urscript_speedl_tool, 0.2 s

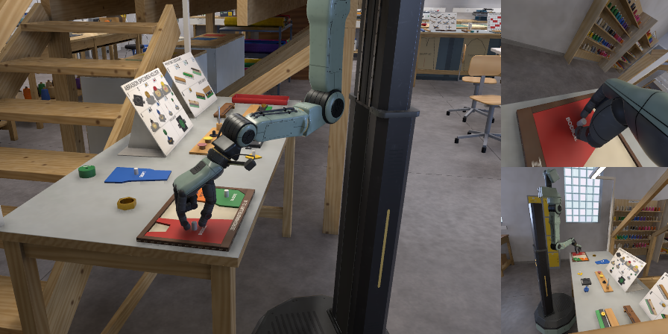R -142 552 1025, -5 100 -2, -90 -6 -43, 11, tips 19 34 148, 21 75 150, 8 54 77, -13 51 69. Base. Camera 585, 0 36 93, 100 0 0

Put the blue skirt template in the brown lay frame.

speedl(in_tool([0.000, 0.001, -0.033, 0.00, 0.00, 0.00]), a=5)
rq_move(201)
set_thumb([0.001, -0.022, 0.005])
set_index([-0.003, 0.027, 0.000])
set_middle([0.000, -0.024, 0.022])
set_ring([0.000, 0.002, 0.013])
set_base([0.000, 0.000, 0.00])
